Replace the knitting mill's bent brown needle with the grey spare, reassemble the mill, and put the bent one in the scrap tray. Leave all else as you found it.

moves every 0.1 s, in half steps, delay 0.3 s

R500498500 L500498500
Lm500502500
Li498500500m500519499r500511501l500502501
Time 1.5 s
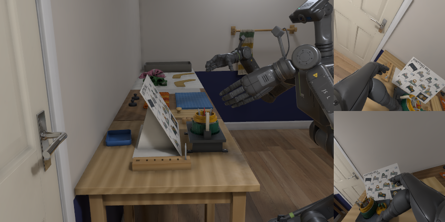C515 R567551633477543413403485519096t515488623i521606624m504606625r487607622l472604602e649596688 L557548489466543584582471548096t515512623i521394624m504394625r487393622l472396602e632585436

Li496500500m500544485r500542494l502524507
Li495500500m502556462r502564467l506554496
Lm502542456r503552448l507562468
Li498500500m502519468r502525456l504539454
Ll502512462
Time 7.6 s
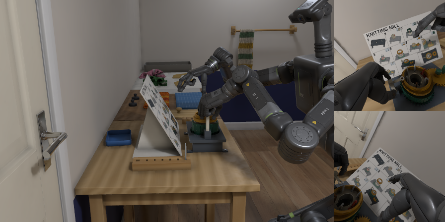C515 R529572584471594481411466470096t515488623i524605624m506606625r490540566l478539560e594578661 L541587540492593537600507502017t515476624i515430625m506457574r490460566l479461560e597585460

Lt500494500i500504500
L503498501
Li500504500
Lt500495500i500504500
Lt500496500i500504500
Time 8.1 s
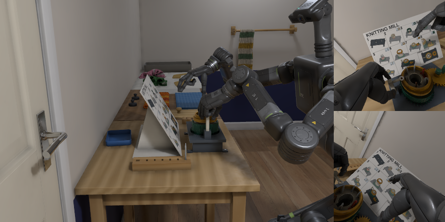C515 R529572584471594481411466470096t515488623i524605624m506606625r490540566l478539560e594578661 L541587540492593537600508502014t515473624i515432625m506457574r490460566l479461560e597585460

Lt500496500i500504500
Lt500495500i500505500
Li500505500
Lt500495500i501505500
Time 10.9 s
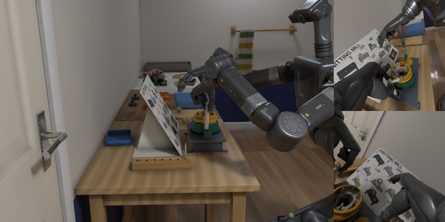C515 R529572584471594481411466470096t515488623i524605624m506606625r490540566l478539560e594578661 L540579540520596520560504420000t515463624i516441625m507455563r490457556l478458551e590578465

L501498502502538495500
L501498502504540494500
L501498502506538493500
L499498503506534493500
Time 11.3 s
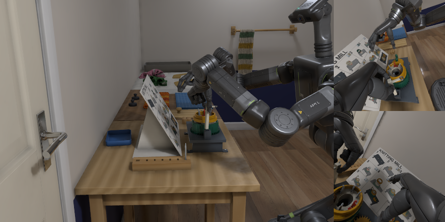C515 R529572584471594481411466470096t515488623i524605624m506606625r490540566l478539560e594578661 L540579541528595514536504407000t515463624i516441625m507455563r490457556l478458551e586576471

L501498502504530494500
L501498502503522497500e489482520
L503498501502514499500
L502498499502506499500
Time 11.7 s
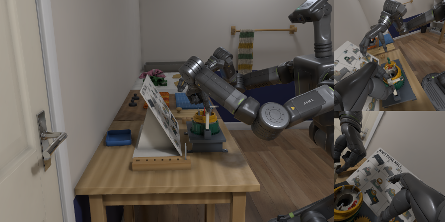C515 R529572584471594481411466470096t515488623i524605624m506606625r490540566l478539560e594578661 L540579541536593510511506401000t515463624i516441625m507455563r490457556l478458551e582573478

hold
hold
hold
hold
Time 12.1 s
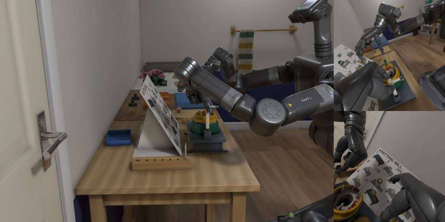C515 R529572584471594481411466470096t515488623i524605624m506606625r490540566l478539560e594578661 L540579541538592508502508400000t515463624i516441625m507455563r490457556l478458551e580571481

L502500499
L503504497
L503508497
L501508497
L502508499
L502510499
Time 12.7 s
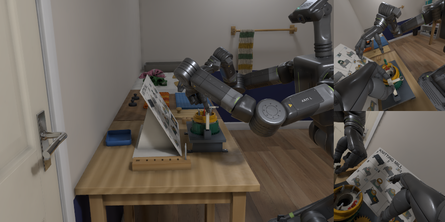C515 R529572584471594481411466470096t515488623i524605624m506606625r490540566l478539560e594578661 L540579540538592508503508400000t515463624i516441625m507455563r490457556l478458551e580571481

L502512499
L502512499
L503510501
L503508501
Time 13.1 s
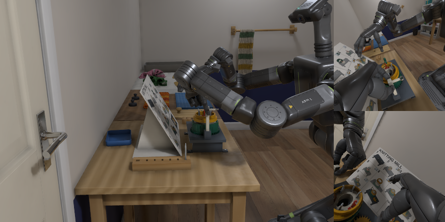C515 R529572584471594481411466470096t515488623i524605624m506606625r490540566l478539560e594578661 L540582540538592508503508400000t515463624i516441625m507455563r490457556l478458551e581573480

L503508501
L502510499
L502510499
L502510499
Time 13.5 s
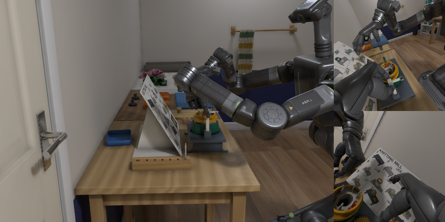C515 R529572584471594481411466470096t515488623i524605624m506606625r490540566l478539560e594578661 L540584540538592508503508400000t515463624i516441625m507455563r490457556l478458551e581574480

L503508501
L503506501
hold
L502500499
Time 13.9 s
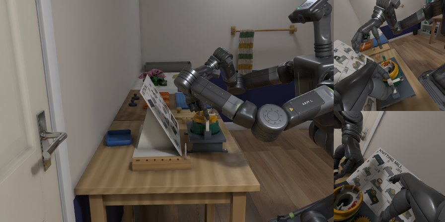C515 R529572584471594481411466470096t515488623i524605624m506606625r490540566l478539560e594578661 L540587540538592508503508400000t515463624i516441625m507455563r490457556l478458551e581575480

hold
hold
R511498485502500495500e488500481 L503498501t501494498i501507498
R517500464504500485500e476492465 Lt499500500i500501500e499494498
R528500438507498475500e462478442 Lt500501500i500499500
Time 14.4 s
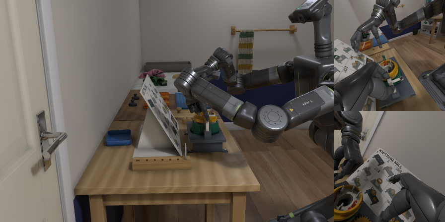C515 R529572584471594481411466470096t515488623i524605624m506606625r490540566l478539560e594578661 L540588540538592508503508400000t515463624i516441625m507455563r490457556l478458551e582576480

R534502422508498468500e456468428 L501494497t500501500i500498500
R539506418510498467500e456468419 L497488499t501502500i500498500
R535508424511498469500e464474422 L495478498t500502500i499497500
R528514444508498477500 L491464499t500510500i499491500m500501504r500501504l500501503
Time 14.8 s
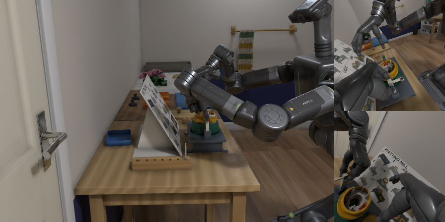C515 R533572576482597484408478468096t515488623i524605624m506606625r490540566l478539560e590576655 L540588540538592508503508400002t515465624i516440625m507455563r490457556l478458551e582575479

R518522466504498485500 L488454498500502500500t500515500i500486500
R510522487501500493500 L487450499499502503500t500519500i500483500m500501508r500502507l501502506
R506518498 L489452500497504508500t500519500i500482500m500501507l500501503e489452509
L493458503495506513500t500519500i500482500m499500506r500500503l501502503e492450501
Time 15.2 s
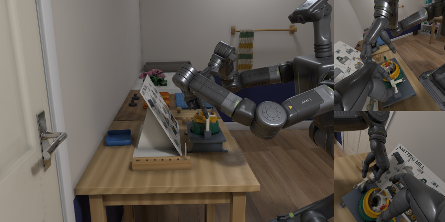C515 R540575562501600490406498466096t515488623i524605624m506606625r490540566l478539560e583571640 L538583539538592508503508400010t515470624i515434625m507456565r490458558l478459552e580573480

L495464504492508517500t500519500i500482500m499500504r500500502l500501503e493456503
L500474504488510523500t500519500i500482499r500500502e494470507
L501478508485514526500t500516498i500487498m500500501e497474508
L504482509486516528500r500500502l500500501e496474506
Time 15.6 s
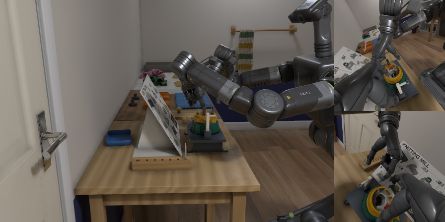C515 R541579561504599490406500466096t515488623i524605624m506606625r490540566l478539560e583572638 L535574539533594505499505400045t515494624i515411626m506457573r490459563l479461557e578564482

L504484509485516526500r500501501e498470501
L503484507485514526500t500501500e500466496
L503488507484512524500e499470498
L504498505487510521500
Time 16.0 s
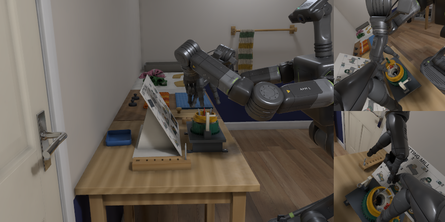C515 R541579561504599490406500466096t515488623i524605624m506606625r490540566l478539560e583572639 L535571540516599493489495401070t515512623i515395624m506457574r490459566l478461559e577558483

L504508505489508515500
L503516503
L502520504497502503500
L501516502
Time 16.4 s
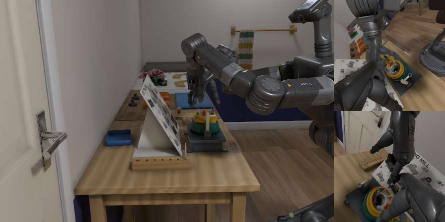C515 R541579562503599490406500466096t515488623i524605624m506606625r490540566l478539560e583572639 L534570541499598482483482403071t515512623i515395624m506457574r490460566l478461559e578553482

L503510501
hold
hold
hold
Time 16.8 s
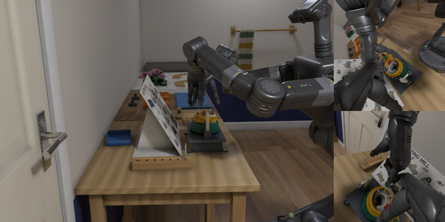C515 R540579561503599490406500466096t515488623i524605624m506606625r490540566l478539560e583572639 L534573541496598480482480404071t515512623i515395624m506457574r490460566l478461559e578555482

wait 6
R503504501 L503506501
R503512501 L503516501
R501522502 L503528501
R501526502500498500500 L501532502
R503528501 L501534502498498501500
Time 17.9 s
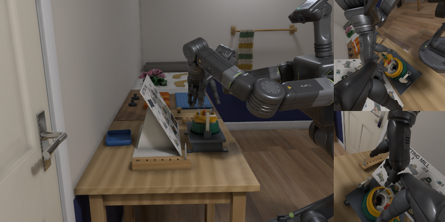C515 R541579561503599490406500466096t515488623i524605624m506606625r490540566l478539560e583572639 L534574541496598480482480404071t515512623i515395624m506457574r490460566l478461559e578556481

R504526500 L503532501
R504522500 L503530501
R503518501 L502530499
R501514502 L502524499
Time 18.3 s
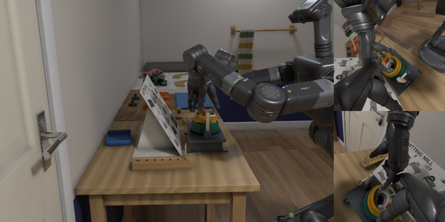C515 R540584562504599491406500466096t515488623i524605624m506606625r490540566l478539560e584575640 L534581541496598480482480404071t515512623i515395624m506457574r490460566l478461559e578559480

R501510502 L502522499
R501506502 L502516499
R503502501 L502514499
R503500501 L500512500
